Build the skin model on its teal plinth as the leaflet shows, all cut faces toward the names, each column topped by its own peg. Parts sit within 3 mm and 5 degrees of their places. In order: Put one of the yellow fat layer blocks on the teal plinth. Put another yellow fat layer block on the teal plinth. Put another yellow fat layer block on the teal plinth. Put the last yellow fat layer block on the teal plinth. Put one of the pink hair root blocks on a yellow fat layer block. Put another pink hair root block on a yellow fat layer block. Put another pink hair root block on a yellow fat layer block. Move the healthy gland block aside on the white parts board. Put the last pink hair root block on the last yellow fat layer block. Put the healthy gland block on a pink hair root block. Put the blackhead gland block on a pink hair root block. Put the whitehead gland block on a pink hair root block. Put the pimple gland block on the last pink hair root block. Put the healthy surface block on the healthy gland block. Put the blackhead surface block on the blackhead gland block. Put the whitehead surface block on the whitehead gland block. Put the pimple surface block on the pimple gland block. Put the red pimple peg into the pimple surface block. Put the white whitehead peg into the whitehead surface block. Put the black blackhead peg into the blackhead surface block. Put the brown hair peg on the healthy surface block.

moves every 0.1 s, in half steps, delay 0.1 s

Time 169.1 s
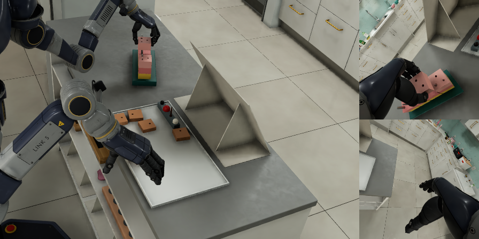C539 R488698447500600500600500499096t515488623i521606624m504606625r487607622l472604602e412696414 L487747681499600499400499495047t515484624i521422625m504422625r487422622l472426609e426743635

L501510506
L498506500
hold
hold
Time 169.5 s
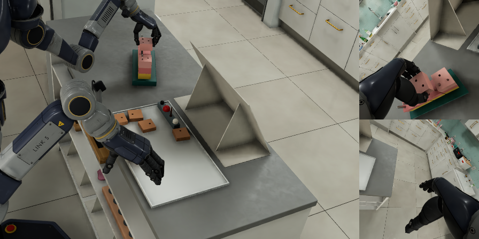C539 R488698447500600500600500499096t515488623i521606624m504606625r487607622l472604602e412696414 L487749683500600499400500493047t515484624i521422625m504422625r487422622l472426609e426743635

L498498498
L496500498500502500500
L496504498500506500500
L496508500500506500500
L496512500
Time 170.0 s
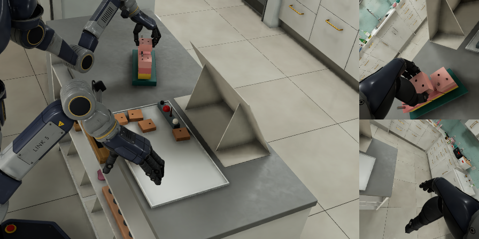C539 R488698447500600500600500499096t515488623i521606624m504606625r487607622l472604602e412696414 L487750683500600500400500496047t515484624i521422625m504422625r487422622l472426609e426744635

L496514500
L498518500
L498526500
L498538498
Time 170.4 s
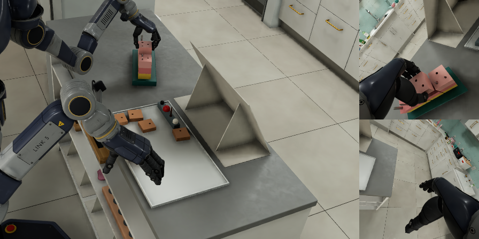C539 R488698447500600500600500499096t515488623i521606624m504606625r487607622l472604602e412696414 L487754683500600500400500496047t515484624i521422625m504422625r487422622l472426609e425745634

L498538498
L498526500
L498514500
hold
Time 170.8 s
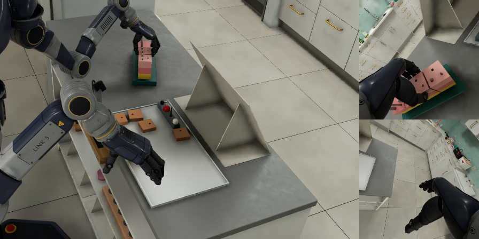C539 R488698447500600500600500499096t515488623i521606624m504606625r487607622l472604602e412696414 L487761683500600499400500496047t515484624i521422625m504422625r487422622l472426609e423748631

hold
Lt501484498i500509499
hold
Lt500492499i500505500m500502500r500501500
Lt500499500i499500500m500500501r500500501
L498498500t500501500i500499500m500498500r500498500l500498500
Lt500502500i500497500m500497500r500497500l500497500
L498496500t500503500i500496500m500496500r500496499l500495500
Lt500508500i500493500m500493500r500492500l500489500
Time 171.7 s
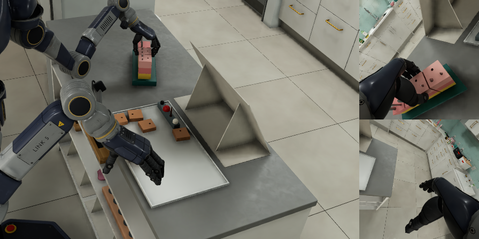C539 R488698447500600500600500499096t515488623i521606624m504606625r487607622l472604602e412696414 L487761683500600500400500496051t515486624i521421626m504421626r487421622l472425609e423748631

L498496500t500507500l500489500
L498496500t500504500l501494500
L498484500
L496462496l500499500
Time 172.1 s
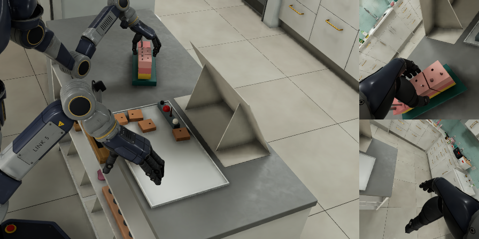C539 R488698447500600500600500499096t515488623i521606624m504606625r487607622l472604602e412696414 L487761683500600500400500496065t515493624i521414626m504413625r487413622l472412609e423748631

L497454486500506500500i500499500l500499500
L499462470500518500500
L500476454500530500500l500499500
L501490442498536500500
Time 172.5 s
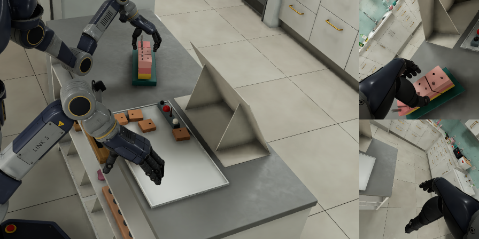C539 R488698447500600500600500499096t515488623i521606624m504606625r487607622l472604602e412696414 L487754681500600500400500499066t515493624i521413626m504413625r487413622l473411609e425746633

L500498436498538500500
L500502436500538500500
L500500436500538500500
L500500436498538500500
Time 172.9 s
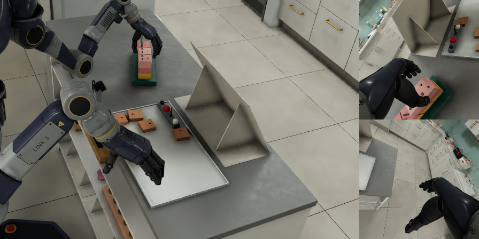C539 R488698447500600500600500499096t515488623i521606624m504606625r487607622l472604602e412696414 L487752666500600500404500529066t515493624i521413626m504413625r487413622l473410609e425747631

L500502436498538500500
L500504436500538500500e497506494
L500504436500538500500e488504503
L498504436500538500500e483502509
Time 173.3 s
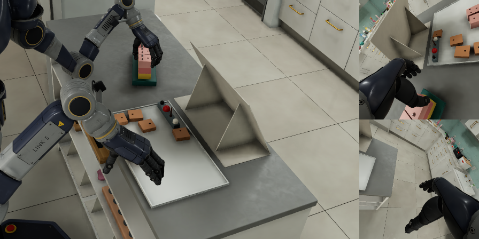C539 R488698447500600500600500499096t515488623i521606624m504606625r487607622l472604602e412696414 L488752652500600500417500556066t515493624i521413626m504413625r487413622l473410609e426748629

L498508436498538500500e483500512
L500510438498538500500e485500513
L500510438498538500500e489496515
L500510436500538500500e491494515
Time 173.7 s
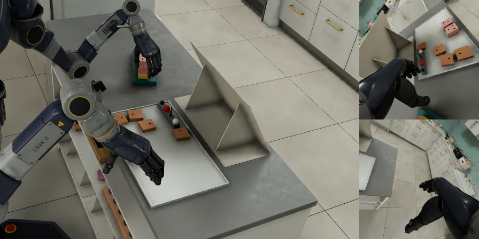C539 R488698447500600500600500499096t515488623i521606624m504606625r487607622l472604602e412696414 L488754638500600500436500577066t515493624i521413626m504413625r487413622l473410609e422749631

L500510436500538500500e495490516
L500508438498538500500e498488518
L500508438498536500500e502484518
L500510436498536500500e506482519
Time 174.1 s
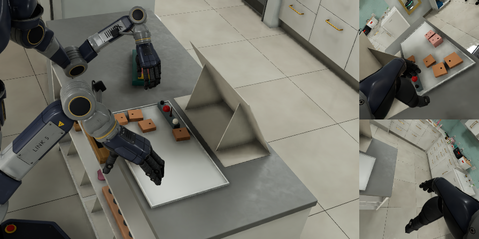C539 R488698447500600500600500499096t515488623i521606624m504606625r487607622l472604602e412696414 L488756624499600500461499592066t515493624i521413626m504413625r487413622l473410609e420747635

L500510436498538500500e510478519
L500510438500538500500e516474520
L500510438500538500500e520470518
L500510436498538500500e525466516
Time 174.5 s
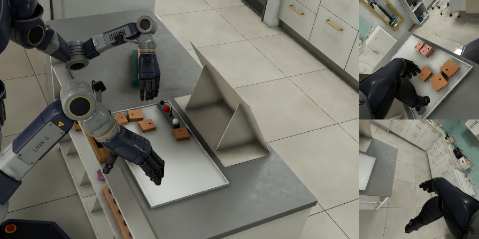C539 R488698447500600500600500499096t515488623i521606624m504606625r487607622l472604602e412696414 L488759610499600501489499599066t515493624i521413626m504413625r487413622l473410609e423742639

L500510436498538500500e531464513
L500510438498538500500e536466505
L500510438498538500500e541474490
L500508436500538498500e544484476
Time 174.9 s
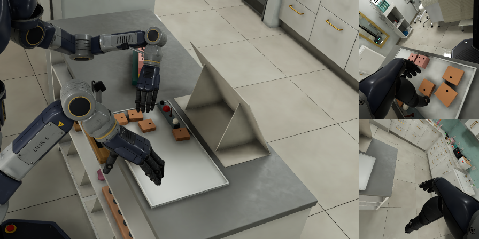C539 R488698447500600500600500499096t515488623i521606624m504606625r487607622l472604602e412696414 L489761596499600500518500598066t515493624i521413626m504413625r487413622l473410609e429735641

L500510436500538498500e547488468
L500510438500538500500e547488466
L498508438500538500500
L498508436498538500500
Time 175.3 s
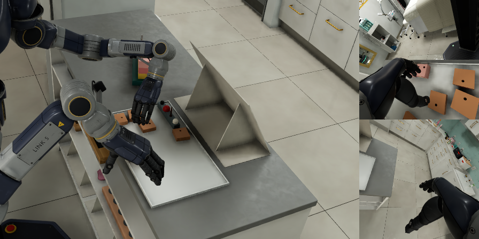C539 R488698447500600500600500499096t515488623i521606624m504606625r487607622l472604602e412696414 L489764582500600501546500589066t515493624i521413626m504413625r487413622l473410609e439731635

L500510436498538500500
L500510438500536500500
L500510438500536500500
L500510438500538498500
